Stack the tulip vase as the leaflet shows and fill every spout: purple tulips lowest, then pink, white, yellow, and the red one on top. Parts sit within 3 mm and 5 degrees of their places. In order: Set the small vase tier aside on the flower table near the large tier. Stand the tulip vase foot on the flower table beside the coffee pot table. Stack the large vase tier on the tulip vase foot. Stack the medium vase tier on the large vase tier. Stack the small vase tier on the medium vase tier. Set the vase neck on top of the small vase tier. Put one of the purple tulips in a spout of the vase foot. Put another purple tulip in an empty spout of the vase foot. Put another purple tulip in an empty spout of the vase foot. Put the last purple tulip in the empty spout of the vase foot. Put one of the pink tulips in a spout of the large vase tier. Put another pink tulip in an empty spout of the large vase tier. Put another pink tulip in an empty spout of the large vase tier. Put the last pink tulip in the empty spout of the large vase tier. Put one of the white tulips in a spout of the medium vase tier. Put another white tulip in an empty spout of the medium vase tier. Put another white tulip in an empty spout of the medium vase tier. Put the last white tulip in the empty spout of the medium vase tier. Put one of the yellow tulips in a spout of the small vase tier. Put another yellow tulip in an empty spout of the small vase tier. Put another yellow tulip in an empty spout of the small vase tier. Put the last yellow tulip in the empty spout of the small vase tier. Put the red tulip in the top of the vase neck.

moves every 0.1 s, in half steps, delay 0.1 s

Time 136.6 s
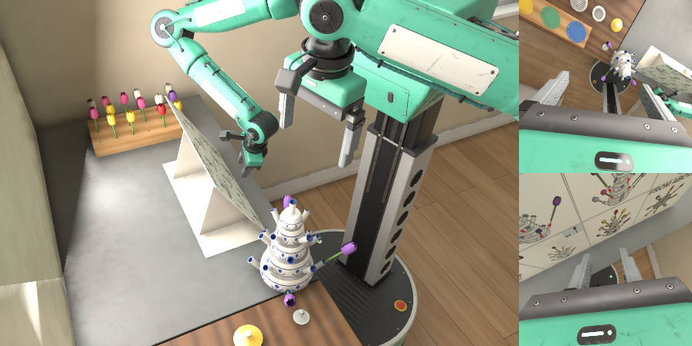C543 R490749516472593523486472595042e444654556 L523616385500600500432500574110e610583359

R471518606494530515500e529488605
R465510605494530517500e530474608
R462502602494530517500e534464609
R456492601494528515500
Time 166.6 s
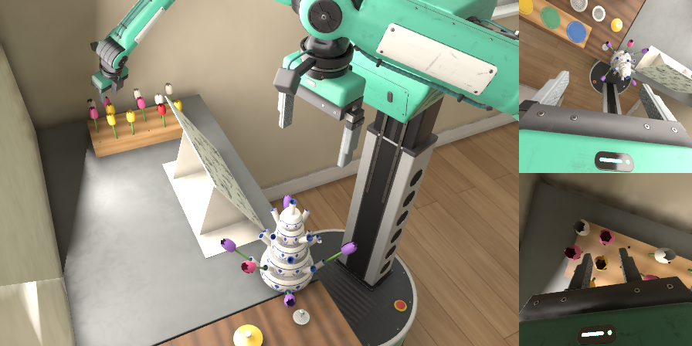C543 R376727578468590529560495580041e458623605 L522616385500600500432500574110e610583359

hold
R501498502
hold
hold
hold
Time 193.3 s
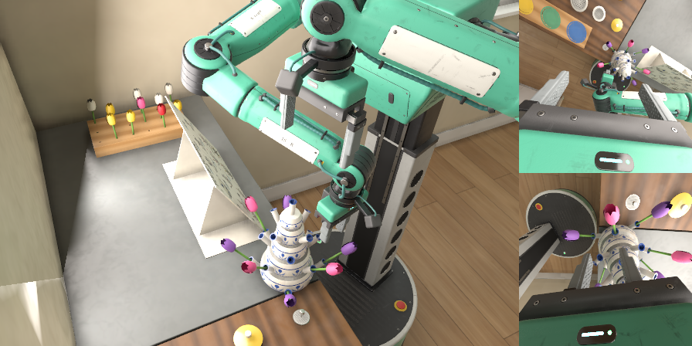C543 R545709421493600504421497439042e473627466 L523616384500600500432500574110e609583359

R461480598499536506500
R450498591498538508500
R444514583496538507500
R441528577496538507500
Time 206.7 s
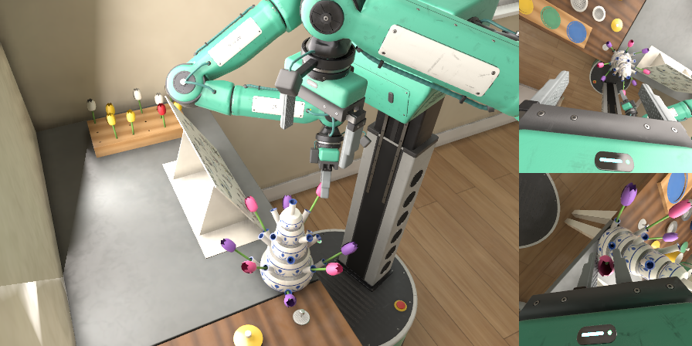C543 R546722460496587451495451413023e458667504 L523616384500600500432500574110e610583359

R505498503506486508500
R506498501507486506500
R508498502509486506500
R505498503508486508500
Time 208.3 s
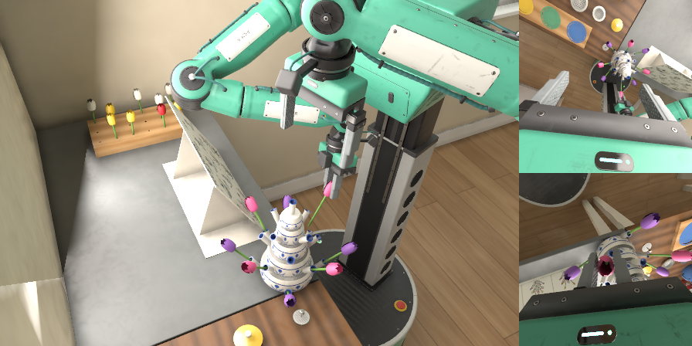C543 R551722460492595469541475412023e464653484 L523616384500600500432500574110e610583359

R504498501508484508500
R505498503508486508500
R505496503506486508500
R503498503506486508500
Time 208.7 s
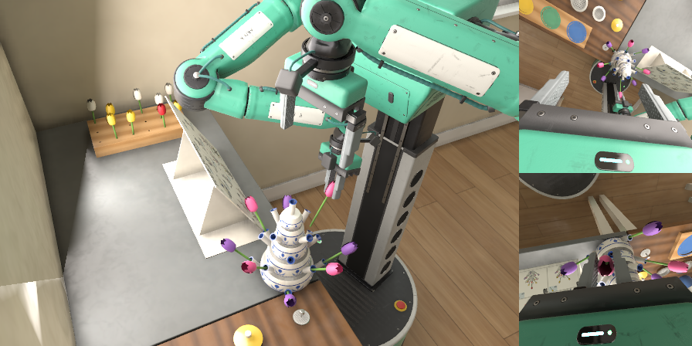C543 R551721460489596474552483416023e467650479 L523616384500600500432500574110e610583359

R503498503509486506500
R503498503509486506500
R505496503506486508500
R505496503506486508500
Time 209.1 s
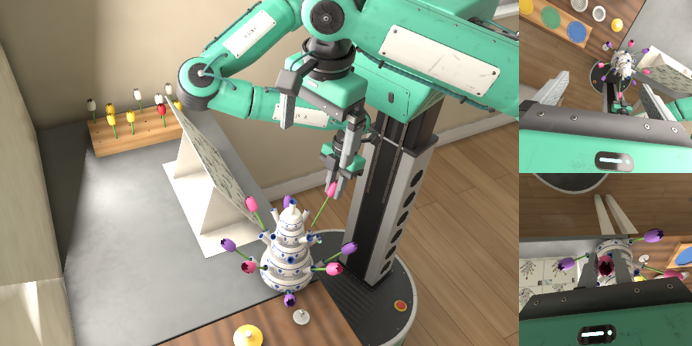C543 R552721460487597478561491421023e469646475 L523616384500600500432500574110e610583359

R503498503506486508500
R504498501507488506500
R503498503505490505500
R501498502
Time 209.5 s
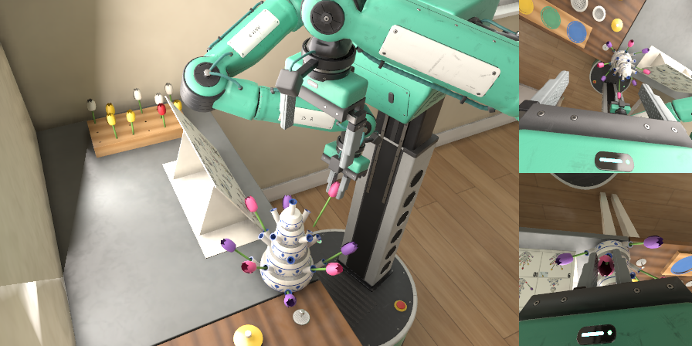C543 R553721460484597482569498427023e472644471 L523616384500600500432500574110e610583359

hold
R499498504500500500500
hold
R500500502
R496508499
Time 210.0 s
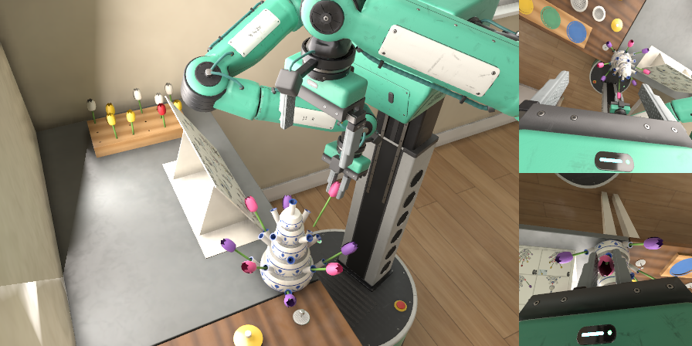C543 R553721460483597482570499428023e473643470 L523616384500600500432500574110e609583359

R491516496
R489520495
R487520493
R488520491
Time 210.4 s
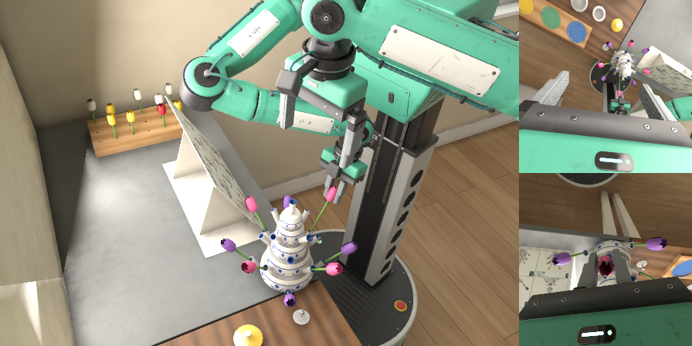C543 R551724459483597482570499428023e472644471 L523616384500600500432500574110e610583359

R490520491
R490520491
R489518493
R490518491
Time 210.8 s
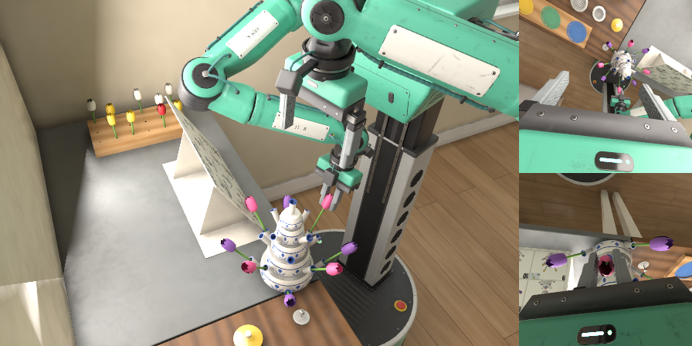C543 R549729456483597482570499428023e471645473 L523616384500600500432500574110e610583359

R489516493
R493510496
hold
hold
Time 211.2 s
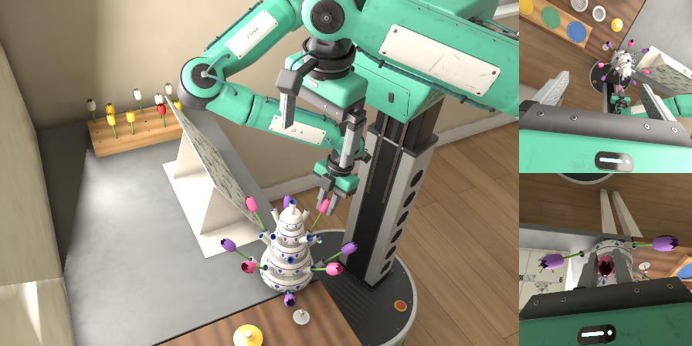C543 R547731455483597482570499429023e470646474 L523616385500600500432500574110e610583359

hold
R498502501500500502519
hold
hold
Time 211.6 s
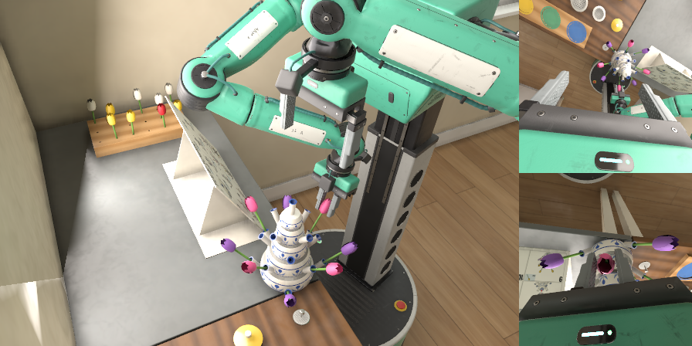C543 R547732454483597482570499429039e470646474 L523616384500600500432500574110e610583359

hold
R501496504
R504482507
R506464510
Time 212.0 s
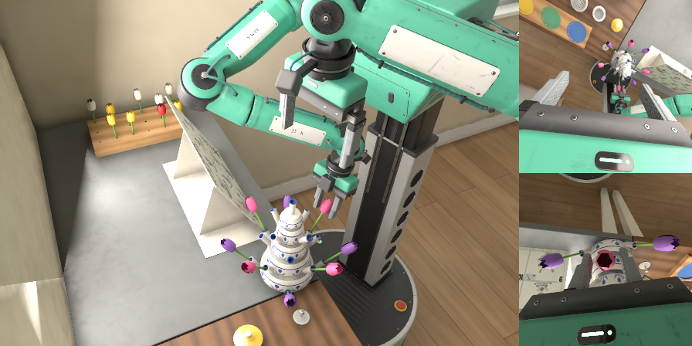C543 R547732455483597482570499429042e470646474 L523616384500600500432500574110e610583359

R507446512
R504440511
R472456506499504496500
R432478501500510492500
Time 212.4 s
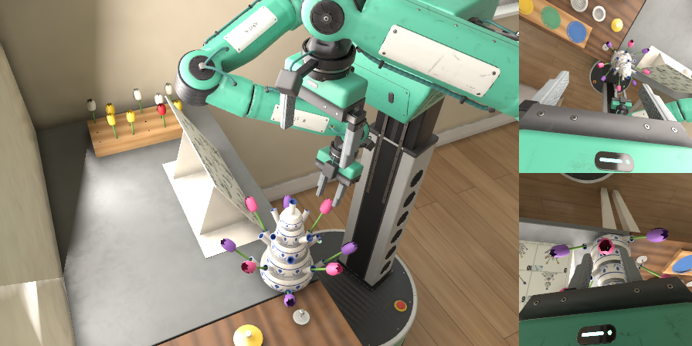C543 R548721456483597482570499428042e470641473 L523616384500600500432500574110e610583359

R407504503498512489500
R401524510499514487500e421476601
R404536523499514487500
R409536536499516487500
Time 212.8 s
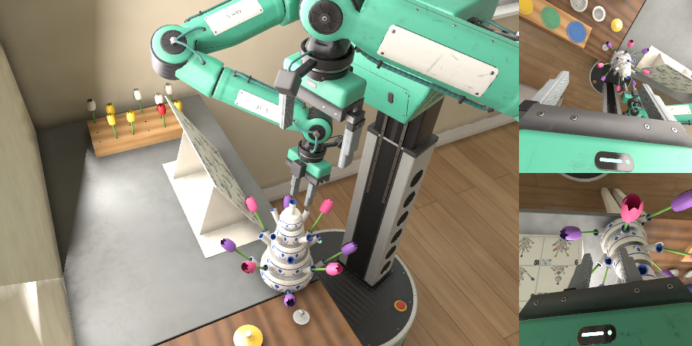C543 R528723457489598483562493422042e454635489 L522616385500600500432500574110e609583359

R414530550501516486500
R415524558501516486500
R414512560501518486500e459490649
R414500562501518486500e471490658
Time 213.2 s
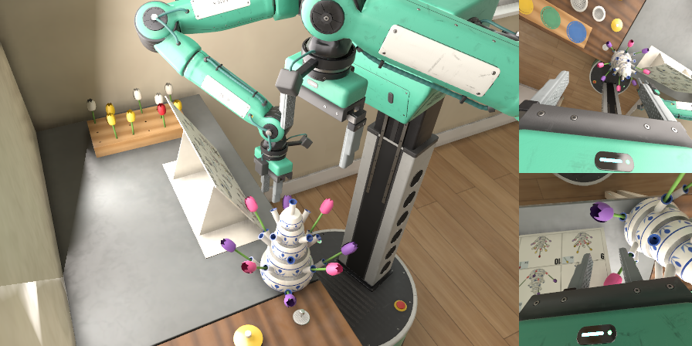C543 R509729467498599484552488415042e441633516 L523616385500600500432500574110e610583359

R415486564501518486500e482474658
R417478565501516486500e499476656
R423474568503516488500e508472650
R427472573503516488500e524480645
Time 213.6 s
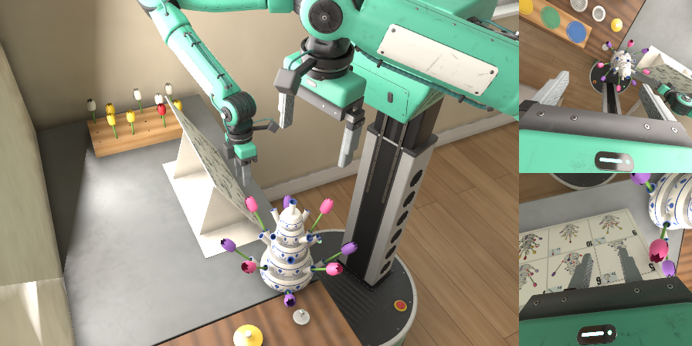C543 R490727481506599485539484409042e437629550 L522616385500600500432500574110e610583359

R434470579503514488500e536484644
R441472587502514490500
R448476591504512491500
R453478594504512491500
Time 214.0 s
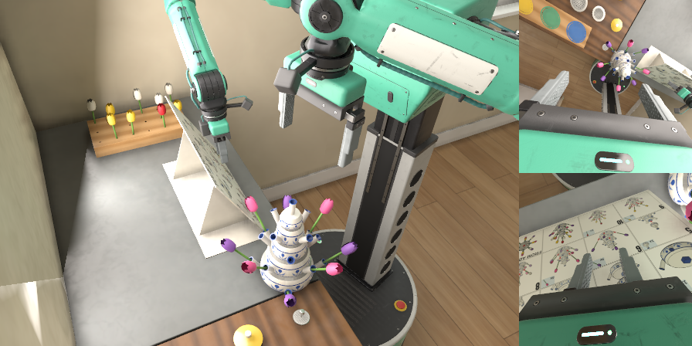C543 R476721498513598486528483405042e444624582 L522616385500600500432500574110e610583359

R455480596504512491500
R456482599504512491500
R458484599504510491500
R460486600504510493500
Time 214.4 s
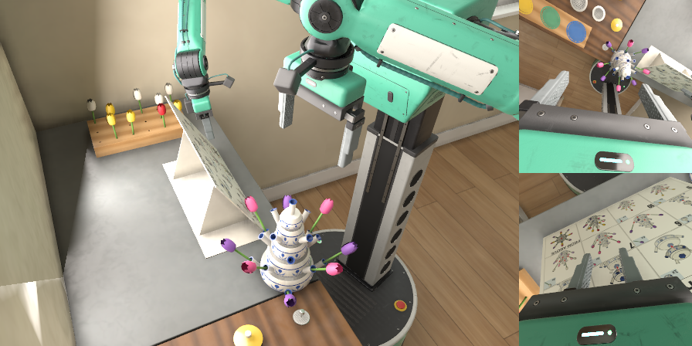C543 R466717519519597488518484403042e459621607 L522616385500600500432500574110e610583359

R461486598504510493500
R458488599504512491500e571506556
R455490598504512491500e561510545
R451492595506510493500e550508534
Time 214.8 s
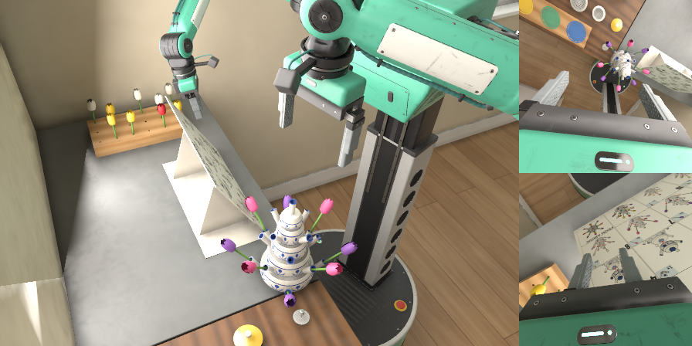C543 R457714541525596488509485401042e476621623 L522616385500600500432500574110e609583359

R450494593506510493500
R446498592506510491500
R442504589506510491500
R439508586506510491500
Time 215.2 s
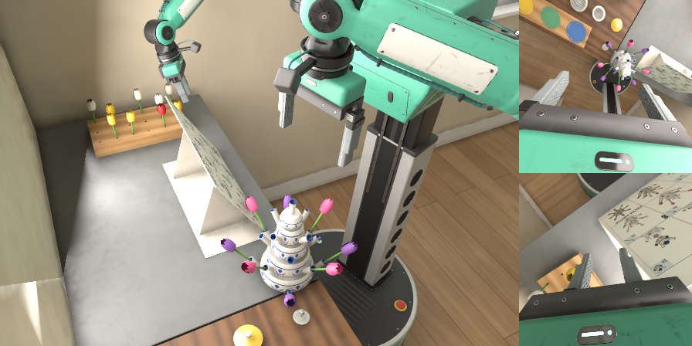C543 R445714561530595489500489401042e485622629 L522616385500600500432500574110e609583359

R432514581506512491500e477504484
R427522573506510493500e464504477
R424530569506510493500e450500466
R424536562506508493500
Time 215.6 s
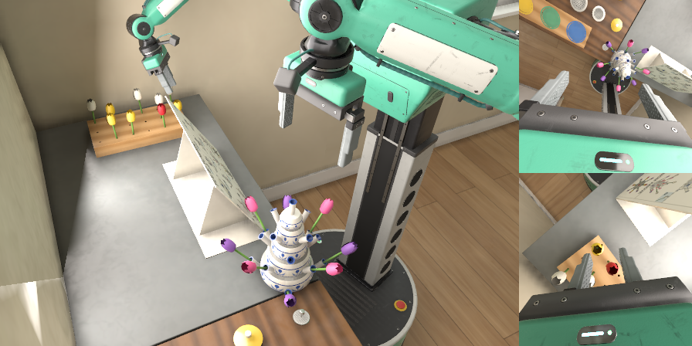C543 R430718578536593490492493401042e481622627 L522616385500600500432500574110e609583359

R428534553505506497500
R438532545504504499500
R455524533
R471516520
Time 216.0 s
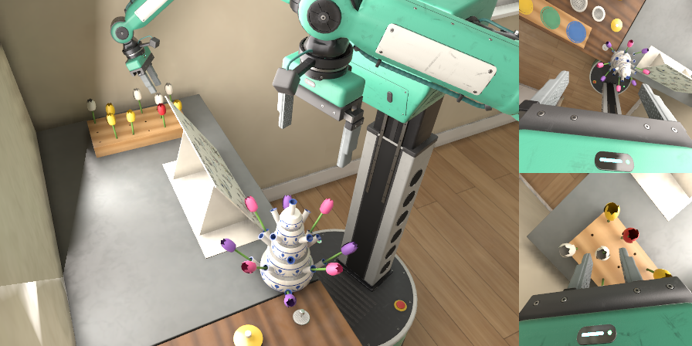C543 R415725589539592491487496401042e469622617 L522616385500600500432500574110e609583359

R487508511
hold
hold
hold
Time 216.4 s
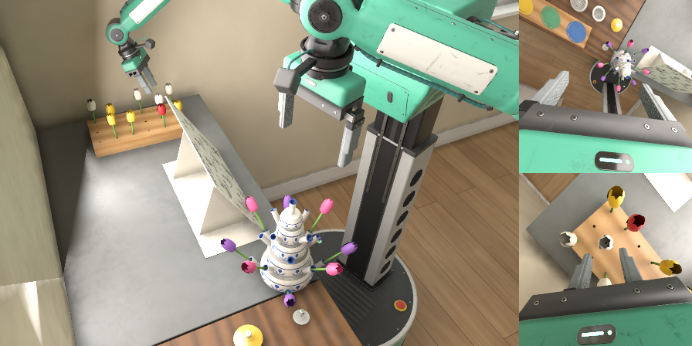C543 R412727591538592491487496401042e465622613 L522616385500600500432500574110e610583359

hold
hold
R505496497
hold
hold
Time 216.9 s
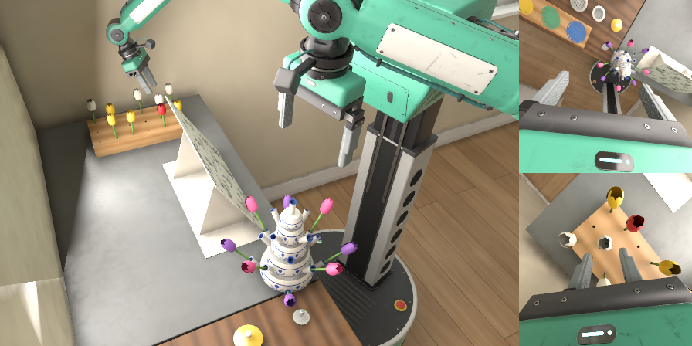C543 R412727590538592491488496401042e465622613 L522616385500600500432500574110e610583359

hold
R513510497502500500500
R522526495504500501497
R526536496
